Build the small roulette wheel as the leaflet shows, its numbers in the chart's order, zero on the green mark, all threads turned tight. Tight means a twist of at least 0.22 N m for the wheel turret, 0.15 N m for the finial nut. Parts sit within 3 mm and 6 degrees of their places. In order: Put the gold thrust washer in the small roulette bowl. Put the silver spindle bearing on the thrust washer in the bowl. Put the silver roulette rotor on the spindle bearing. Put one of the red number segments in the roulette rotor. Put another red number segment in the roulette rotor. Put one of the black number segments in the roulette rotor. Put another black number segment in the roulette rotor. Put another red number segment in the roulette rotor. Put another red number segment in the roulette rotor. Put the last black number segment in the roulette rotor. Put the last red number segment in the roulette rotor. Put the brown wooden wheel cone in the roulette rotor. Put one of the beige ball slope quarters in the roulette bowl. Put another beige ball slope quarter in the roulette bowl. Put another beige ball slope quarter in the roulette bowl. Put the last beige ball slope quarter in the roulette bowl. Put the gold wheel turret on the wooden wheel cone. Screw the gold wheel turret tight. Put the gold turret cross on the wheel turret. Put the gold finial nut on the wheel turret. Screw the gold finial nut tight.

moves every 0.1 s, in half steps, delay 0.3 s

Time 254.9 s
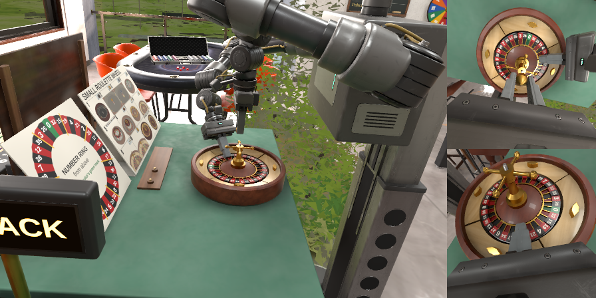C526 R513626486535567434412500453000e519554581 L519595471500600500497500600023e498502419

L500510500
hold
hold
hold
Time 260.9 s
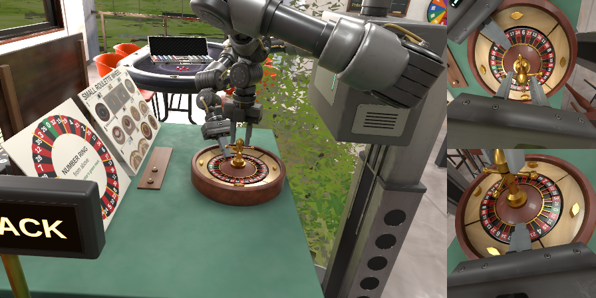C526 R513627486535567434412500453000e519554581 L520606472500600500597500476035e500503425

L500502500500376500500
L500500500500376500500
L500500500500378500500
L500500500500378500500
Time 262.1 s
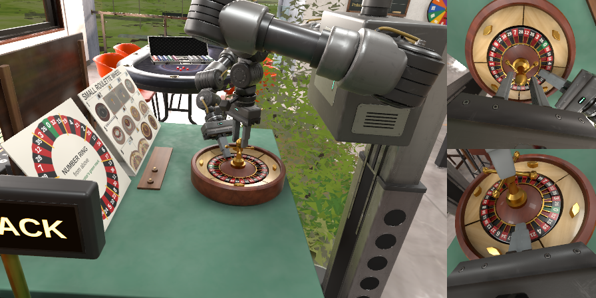C526 R513627486535567434412500453000e519554581 L520607472500600500444500583035e496513422

L499500498500378500500e501494502
L500500500500378500500e503482505
L500500500500392500500
L501500502502412499500
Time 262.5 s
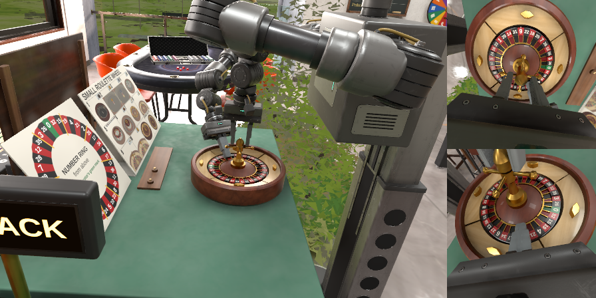C526 R513627486535567434412500453000e519554581 L520607472500600500400500503035e496513422

L500500500502442499500
L499500498500472500500
hold
hold
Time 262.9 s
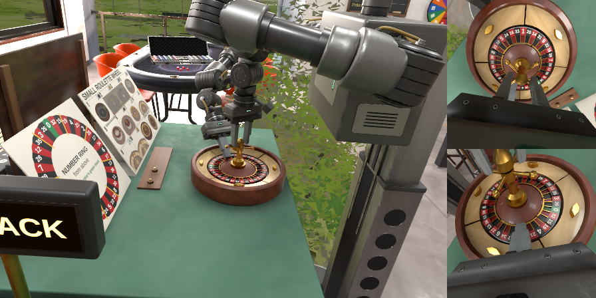C526 R513627486535567434412500453000e519554581 L520607472500600500421500439035e496512422

hold
L500500500500500500465
hold
hold
hold
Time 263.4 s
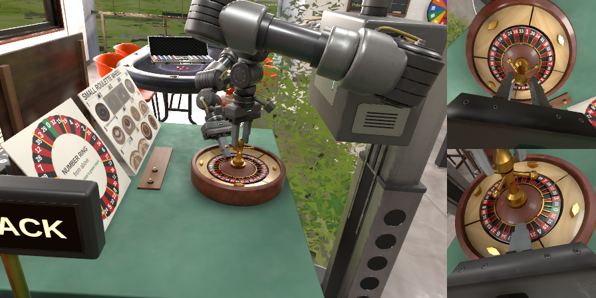C526 R513627486535567434412500453000e519554581 L520607471500600500425500434035e496513422

hold
hold
L500500500500512500500
L500500500500534500500
L500500500500566500500e504486502
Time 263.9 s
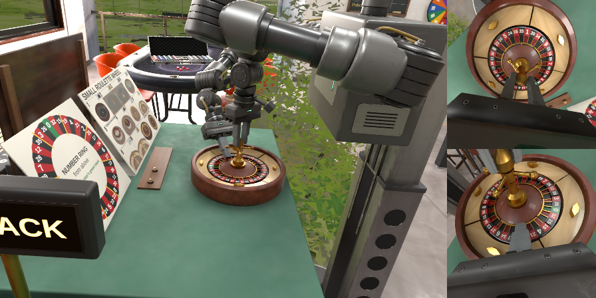C526 R513627486535567434412500453000e519554581 L520607472500600500425500433024e496513422

L500500500500596500500
L500500500500616500500
L500500500500620500500e506480505
L500500500498622501500
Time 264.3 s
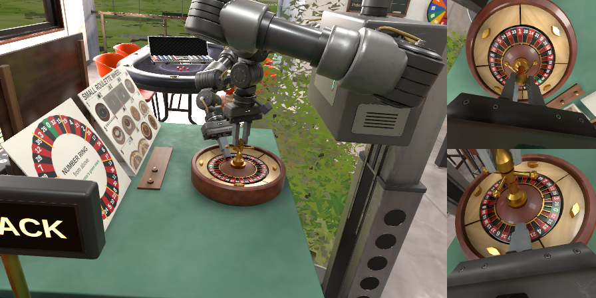C526 R513627486535567434412500453000e519554581 L520607472500600500413500451024e496512422

L500500500498622501500
L497500500498624501500
L497500500500624500500
L497500500500622500500e509480509
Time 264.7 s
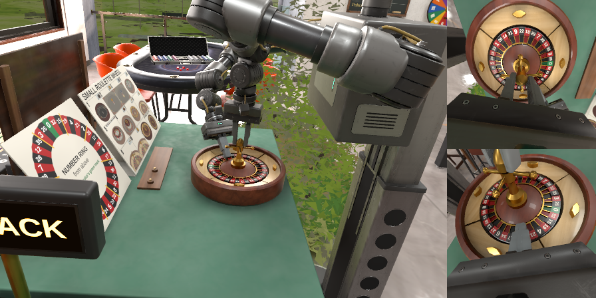C526 R513626486535567434412500453000e519554581 L521607472500600500408500538024e498508423

L500500500501622502500
L500500500501624502500
L500500500501624502500
L498500501500624500500e510480510
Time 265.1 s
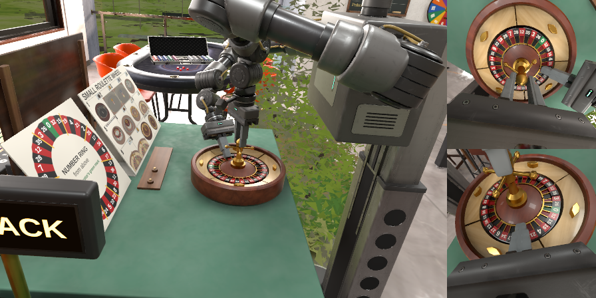C526 R513627486535567434412500453000e519554581 L520607472501600500467500594024e499506424

L498500501500622500500
L498500501501622502500
L500500500501622502500
L500500500501622502500e513478511
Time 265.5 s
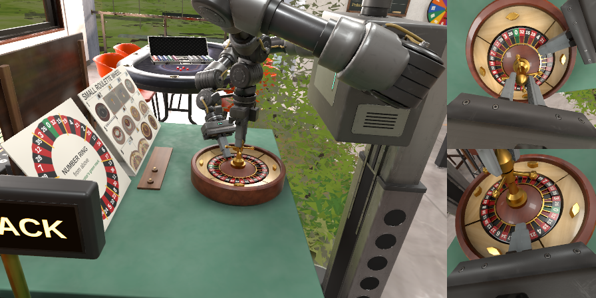C526 R513626486535567434412500453000e519554581 L521607472501600500539500592024e500502425

L497500500500624500500
L497500500498624501500
L497502500500622503500
L497502500501624502500
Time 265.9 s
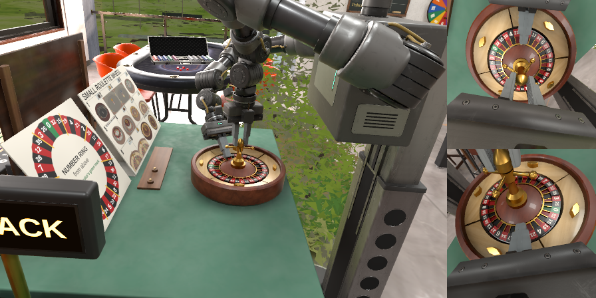C526 R513627486535567434412500453000e519554581 L521607472501600500594499534024e502499427

L498500501501624502500e502496503
L498500501501622502500
L498502501501622502500
L498502501501624502500
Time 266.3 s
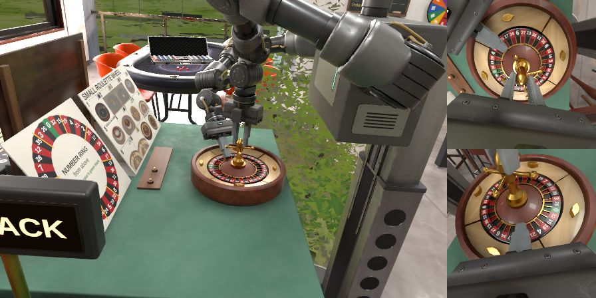C526 R513626486535567434412500453000e519554581 L521607472501600500582499443024e504496428

L498502501501624502500
L498502501501612502500
L498500501500588500500
L498500501500558500500
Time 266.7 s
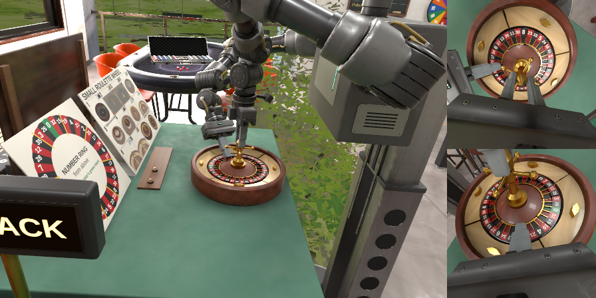C526 R513626486535567434412500453000e519554581 L521607472500600500513500401024e505494429

L498500501500528500500
hold
hold
L500500500501500502511
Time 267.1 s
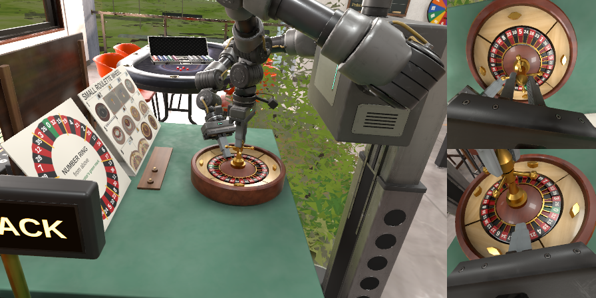C526 R513627486535567434412500453000e519554581 L520607472500600500462500407024e506493431

hold
hold
hold
L500500500500496500500
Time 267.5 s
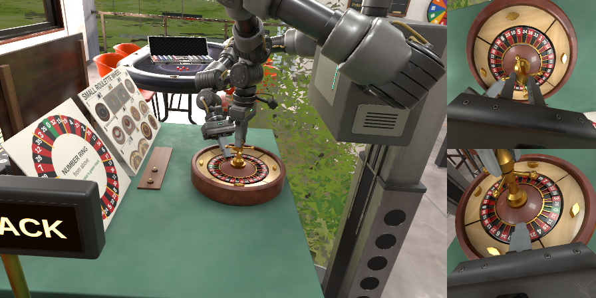C526 R513627486535567434412500453000e519554581 L520607472500600500459500409025e506493431

L500502500500476500500
L500502500500450500500
L500500500500418500500
L499498498500394500500
L500500500500382500500e491512491
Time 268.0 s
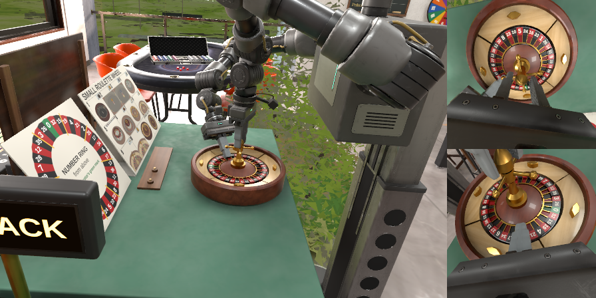C526 R513627486535567434412500453000e519554581 L520607472500600500461500408035e506493430

L500502500500378500500
L500500500500378500500
L500500500502376499500
L500500500500378500500e491512491
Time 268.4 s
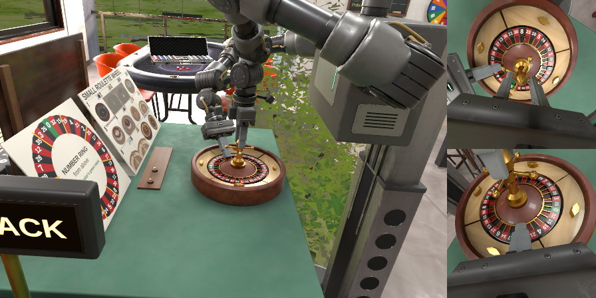C526 R513627486535567434412500453000e519554581 L520607472500600500528500404035e504496429

L500500500500378500500
L501500502500376500500
L501500502500378500500
L497500500500378500500e494514495
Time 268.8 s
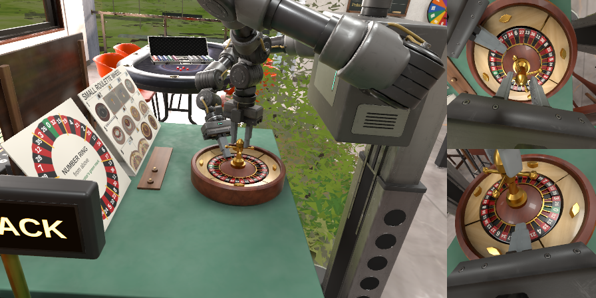C526 R513627486535567434412500453000e519554581 L520607471500600500590500456035e502499427

L497500500500378500500
L500500500500376500500
L501500502500376500500
L500500500500378500500
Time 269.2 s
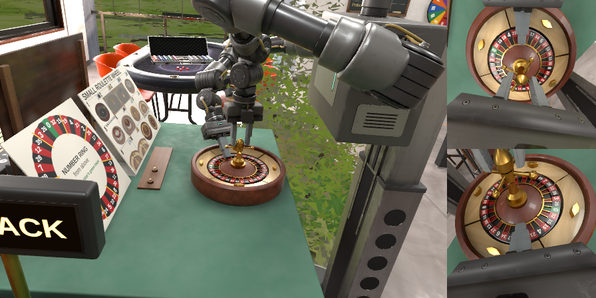C526 R513627486535567434412500453000e519554581 L520607472501600500593500537035e500502425

L500500500498378501500e495510496
L500500500498376501500
L500500500500378500500
L500500500500378500500
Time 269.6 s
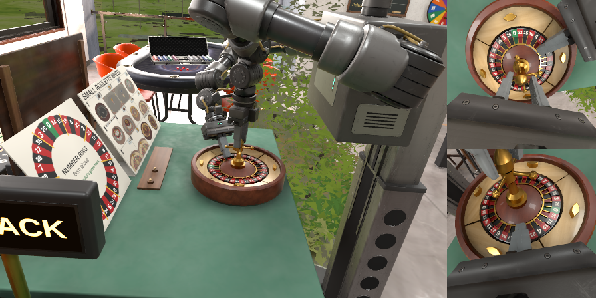C526 R513627486535567434412500453000e519554581 L520607472500600500534499594035e498506424

L500500500500378500500e495514496
L500502500500376500500
L501500502500376500500
L500500500500376500500
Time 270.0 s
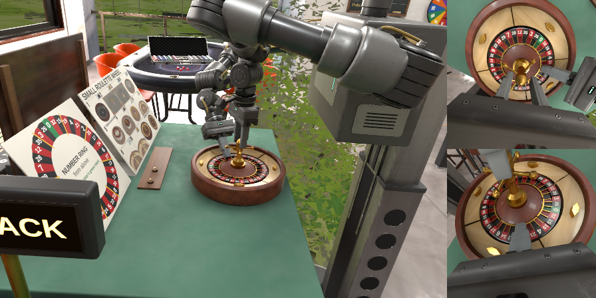C526 R513627486535567434412500453000e519554581 L520607472500600500453500588035e497509423

L500500500500378500500e497510495
L500500500500378500500
L500500500500382500500e503492505
L500500500500402500500e505486507
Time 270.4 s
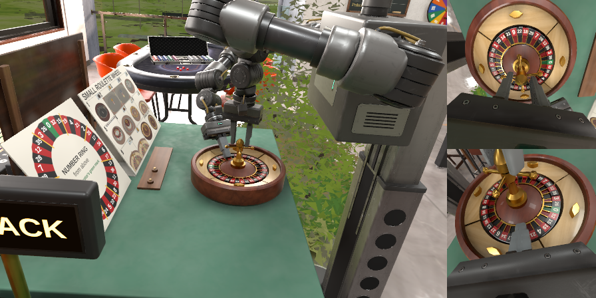C526 R513627486535567434412500453000e519554581 L520607472500600500403500523035e496513422

L500500500500426500500
L500500500500458500500
L500500500
hold
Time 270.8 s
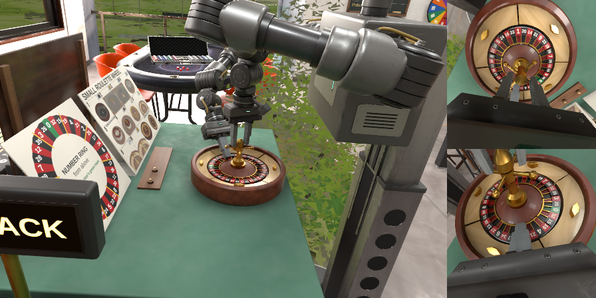C526 R513627486535567434412500453000e519554581 L520607472500600500411500455035e497512422

hold
hold
L500500500500500500465
hold
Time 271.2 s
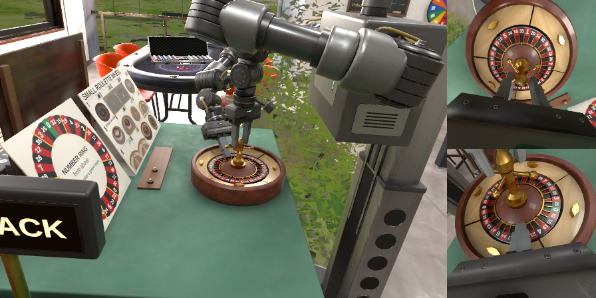C526 R513627486535567434412500453000e519554581 L520607472500600500425500433035e497512422

hold
hold
hold
hold
L500500500500512500500
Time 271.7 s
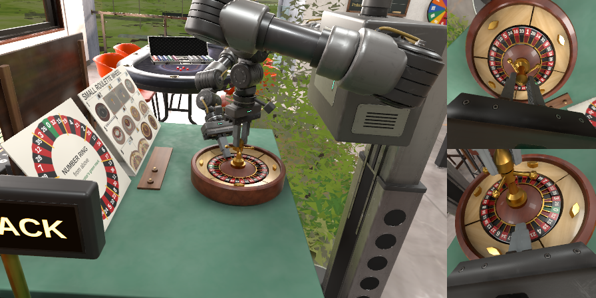C526 R513627486535567434412500453000e519554581 L520607472500600500425500433023e497512422

L500500500500534500500
L500500500500566500500
L500500500500596500500e505482504
L500500500500616500500
L500500500500622500500
